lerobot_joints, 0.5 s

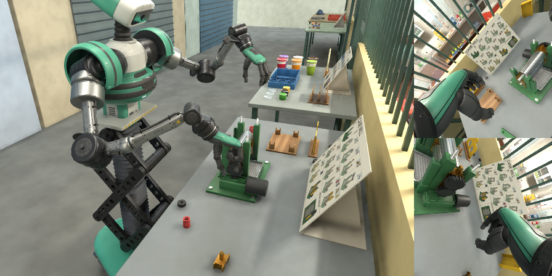R joints 30 41 -16 105 49 -75 -24, 547 -261 186, 20 -21 -96, 73 68 1, 14, tips 15 26 124, 15 67 125, 7 43 74, -10 41 66, -22 39 60. L joints 50 43 -18 113 57 -99 16, 499 220 335, 0 -1 -100, -94 34 0, 62, tips 15 -8 124, 21 -85 126, 4 -86 125, -13 -86 121, -27 -88 109. Torso joints 316. Base. Camera 777 -1057 706, -32 84 -44, 93 36 -1
{"right_j1.pos": 30.5, "right_j2.pos": 41.4, "right_j3.pos": -16.5, "right_j4.pos": 104.8, "right_j5.pos": 48.6, "right_j6.pos": -75.1, "right_j7.pos": -24.1, "right_grip.pos": 15, "right_thumb_x.pos": 14.7, "right_thumb_y.pos": 26.2, "right_thumb_z.pos": 124.2, "right_index_x.pos": 15.3, "right_index_y.pos": 67.0, "right_index_z.pos": 125.3, "right_middle_x.pos": 6.5, "right_middle_y.pos": 43.4, "right_middle_z.pos": 73.8, "right_ring_x.pos": -9.8, "right_ring_y.pos": 40.7, "right_ring_z.pos": 65.8, "right_little_x.pos": -21.7, "right_little_y.pos": 39.1, "right_little_z.pos": 59.8, "left_j1.pos": 50.2, "left_j2.pos": 42.5, "left_j3.pos": -18.3, "left_j4.pos": 112.8, "left_j5.pos": 56.6, "left_j6.pos": -98.8, "left_j7.pos": 16.0, "left_grip.pos": 65, "left_thumb_x.pos": 15.0, "left_thumb_y.pos": -8.1, "left_thumb_z.pos": 124.4, "left_index_x.pos": 20.9, "left_index_y.pos": -85.1, "left_index_z.pos": 125.7, "left_middle_x.pos": 4.1, "left_middle_y.pos": -85.7, "left_middle_z.pos": 125.0, "left_ring_x.pos": -12.6, "left_ring_y.pos": -85.8, "left_ring_z.pos": 121.5, "left_little_x.pos": -27.2, "left_little_y.pos": -87.9, "left_little_z.pos": 109.4, "t1.pos": 315.9, "forward.pos": 0.0, "left.pos": 0.0, "turn_left.pos": 0.0}

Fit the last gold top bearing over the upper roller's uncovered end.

{"right_j1.pos": 26.5, "right_j2.pos": 41.1, "right_j3.pos": -12.7, "right_j4.pos": 93.7, "right_j5.pos": 33.2, "right_j6.pos": -68.6, "right_j7.pos": -9.4, "right_grip.pos": 14, "right_thumb_x.pos": 14.8, "right_thumb_y.pos": 26.5, "right_thumb_z.pos": 124.0, "right_index_x.pos": 15.2, "right_index_y.pos": 66.9, "right_index_z.pos": 125.3, "right_middle_x.pos": 6.5, "right_middle_y.pos": 43.3, "right_middle_z.pos": 73.9, "right_ring_x.pos": -9.8, "right_ring_y.pos": 40.7, "right_ring_z.pos": 66.0, "right_little_x.pos": -21.5, "right_little_y.pos": 39.1, "right_little_z.pos": 59.8, "left_j1.pos": 50.2, "left_j2.pos": 42.5, "left_j3.pos": -18.3, "left_j4.pos": 112.8, "left_j5.pos": 56.6, "left_j6.pos": -98.9, "left_j7.pos": 15.9, "left_grip.pos": 65, "left_thumb_x.pos": 15.2, "left_thumb_y.pos": -8.3, "left_thumb_z.pos": 124.4, "left_index_x.pos": 20.9, "left_index_y.pos": -84.9, "left_index_z.pos": 125.7, "left_middle_x.pos": 4.1, "left_middle_y.pos": -85.6, "left_middle_z.pos": 125.0, "left_ring_x.pos": -12.6, "left_ring_y.pos": -85.3, "left_ring_z.pos": 121.5, "left_little_x.pos": -27.6, "left_little_y.pos": -87.4, "left_little_z.pos": 109.2, "t1.pos": 315.9, "forward.pos": 0.0, "left.pos": 0.0, "turn_left.pos": 0.0}
